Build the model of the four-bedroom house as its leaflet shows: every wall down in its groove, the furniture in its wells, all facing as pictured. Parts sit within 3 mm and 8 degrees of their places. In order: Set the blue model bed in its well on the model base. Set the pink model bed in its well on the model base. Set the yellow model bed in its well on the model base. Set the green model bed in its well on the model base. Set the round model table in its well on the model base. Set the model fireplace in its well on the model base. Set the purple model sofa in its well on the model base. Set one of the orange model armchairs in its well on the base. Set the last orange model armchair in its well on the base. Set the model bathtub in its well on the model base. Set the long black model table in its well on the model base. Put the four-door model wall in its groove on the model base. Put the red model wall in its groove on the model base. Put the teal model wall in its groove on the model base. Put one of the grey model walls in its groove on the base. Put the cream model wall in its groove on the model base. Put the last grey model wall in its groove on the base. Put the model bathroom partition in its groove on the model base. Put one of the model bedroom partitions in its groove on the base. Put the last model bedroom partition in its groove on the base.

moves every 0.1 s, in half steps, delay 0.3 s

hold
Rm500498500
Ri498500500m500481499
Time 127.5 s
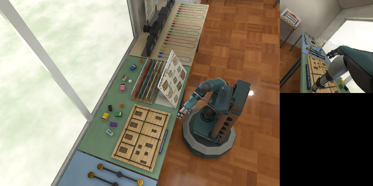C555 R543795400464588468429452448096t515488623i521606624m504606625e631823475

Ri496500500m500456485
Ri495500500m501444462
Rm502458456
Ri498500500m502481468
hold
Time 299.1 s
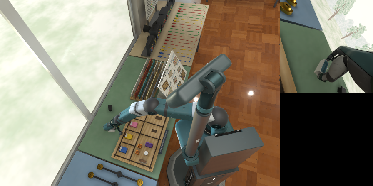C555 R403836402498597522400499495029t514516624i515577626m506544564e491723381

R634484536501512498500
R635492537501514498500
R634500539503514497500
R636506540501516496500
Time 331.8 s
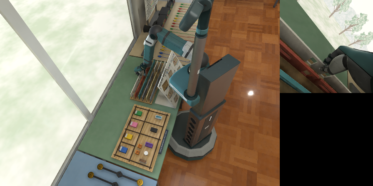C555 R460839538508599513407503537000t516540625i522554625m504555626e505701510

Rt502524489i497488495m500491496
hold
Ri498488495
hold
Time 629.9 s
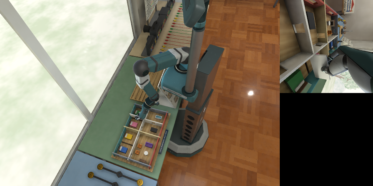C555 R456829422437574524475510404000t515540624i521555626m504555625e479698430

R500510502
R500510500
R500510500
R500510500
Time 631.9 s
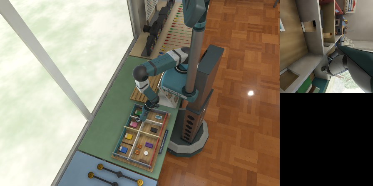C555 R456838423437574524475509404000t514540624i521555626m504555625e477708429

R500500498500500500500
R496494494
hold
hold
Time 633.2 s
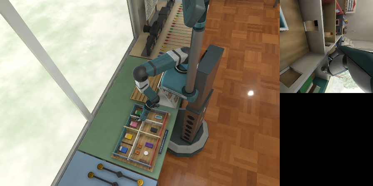C555 R456838424436573524475509404000t514540624i521556626m504555625e476709429

R500504502
R500504502
hold
hold
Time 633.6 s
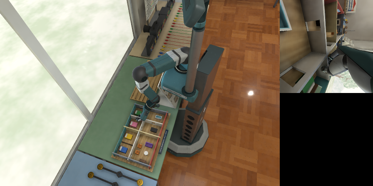C555 R456840424436573524475509404000t515540624i521556626m504554625e476710429

Rt502512496i500492497m500496498
Rt500501500i500499500m500499500
Rt500498500i500502500m500502500
Rt500497500i499504500m500504500
Rt500494500i500510500m500507500
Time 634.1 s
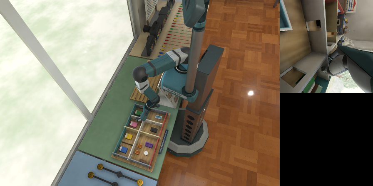C555 R456840424436573524475509404001t515540624i521556626m504554625e476710429

Rt500493500i500507499
Rt500497500i500502499
Ri500498499m500501500
hold
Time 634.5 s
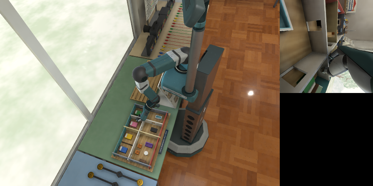C555 R456840424436573524475509404009t515536624i521560627m504558625e476710430

Ri500498500
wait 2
R500474500
R500448502500502498500
R495434506498508494500
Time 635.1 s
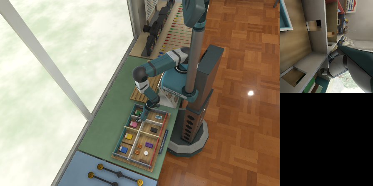C555 R456840424436573524475509404014t515533624i521561626m504562626e476710430

R485436511493516489500
R471454518488528479500
R460476527483540469500
R455490534481548467500
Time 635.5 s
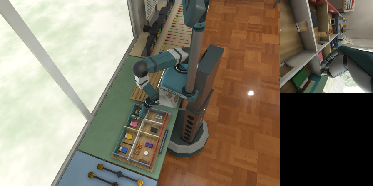C555 R455829425439575525471509405014t515533624i521561626m504562626e477700431

R455498534481550467500
R453500534481550467500
R455500536483552469500
R453500538484552471500
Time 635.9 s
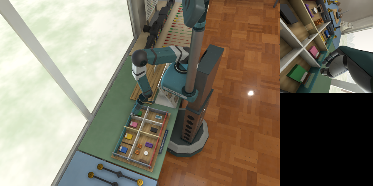C555 R448825431465589529445506416014t515533624i521561626m504562626e478687440

R455502538484552471500
R455504538484554473500
R455504538484554473500
R455504540486554475500
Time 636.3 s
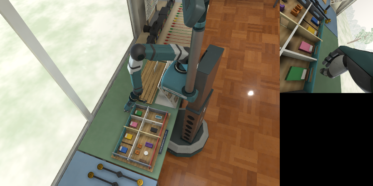C555 R440826438497597524420512441014t515533624i521561626m504562626e477684449

R457504540488554475500
R457504542488556477500
R457504542488556477500
R457506544490556477500
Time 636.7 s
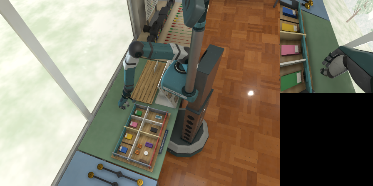C555 R432827445523597509406525476014t515533624i521561626m504562626e474685456

R457506544492556477500
R459506542492556479500
R461506539494554478500
R467506537496548480500
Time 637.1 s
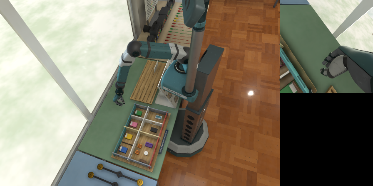C555 R423828453540591488410541513014t515533624i521561626m504562626e471690463

R472504530497540484500
R480504522499530490500
R487502515499520494500
R495500508500510496500
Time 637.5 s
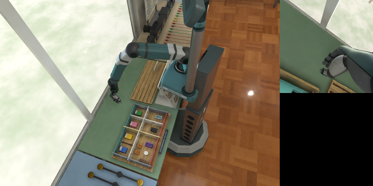C555 R416829460545583468428555542014t515533624i521561626m504562626e467697469

R498500502
hold
hold
B499500499
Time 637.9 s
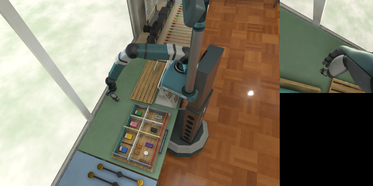C555 R413829463544581462437559551014t515533624i521561626m504562626e466701471

B492500493
B479500480
B465501467
R506496499 B453502456
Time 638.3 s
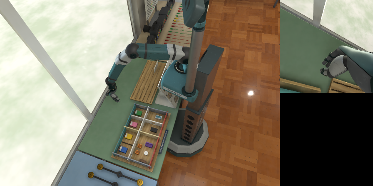C555 R413830463544581462437559551014t515533624i521561626m504562626e466701471

B445502449
B441503445
R500500500 B441503444
B446502449
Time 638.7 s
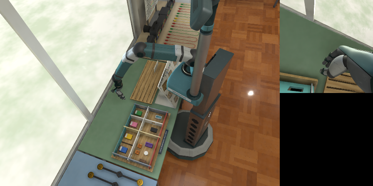C555 R427829469540581457443559557014t515533624i521561626m504562626e478701472

B456502459
B467501468
B482500483
R498500501 B498500491
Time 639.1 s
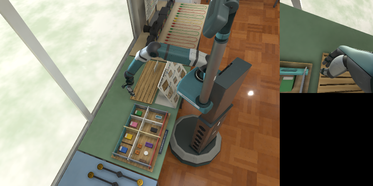C555 R448829475532581451452558566014t515533624i521561626m504562626e499701470

R497500499 B515500481
R497502503 B530499462
B542498445
R500502509 B547497439
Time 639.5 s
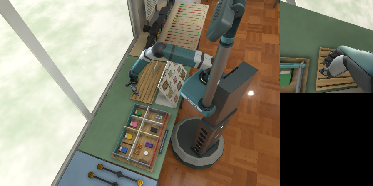C555 R454829477530581450456558568014t515533624i521561626m504562626e507701468

B544498443
B536498455
R501498494 B523499472
R501498494
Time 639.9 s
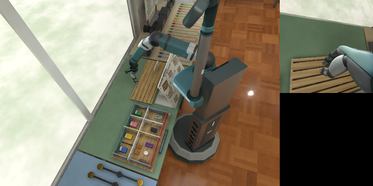C555 R453830514522581446467559574014t515533624i521561626m504562626e504701493

R500498493
hold
hold
hold
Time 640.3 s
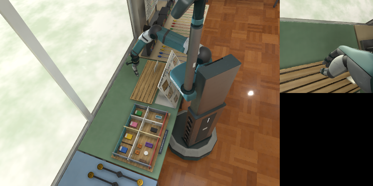C555 R455830530518581444472559576014t515533624i521561626m504562626e505701510

hold
hold
R509500506498512497500
R521500515494528492500
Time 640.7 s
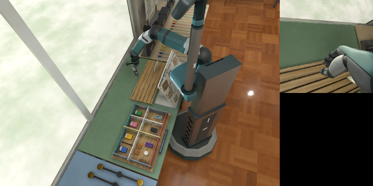C555 R454830530518581444472559576014t515533624i521561626m504562626e504701509

R532500524492542486500
R541500529490554480500
R545500532491558477500
R545498531491560477500
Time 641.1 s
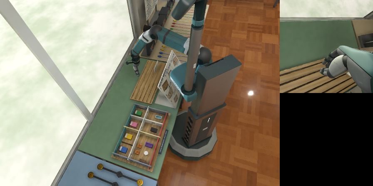C555 R457829531513579440485561578014t515533624i521561626m504562626e505701511

R544498530492560476500
R546498529494560475500
R546498529496560474500
R546498526496558471500
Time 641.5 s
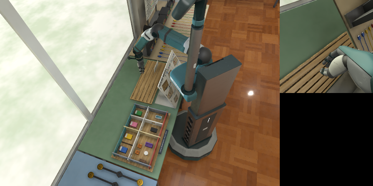C555 R466829538498574433528565570014t515533624i521561626m504562626e508703516

R543496525498556470500
R543496525499556468500
R543498525500556466500
R543498525499554464500
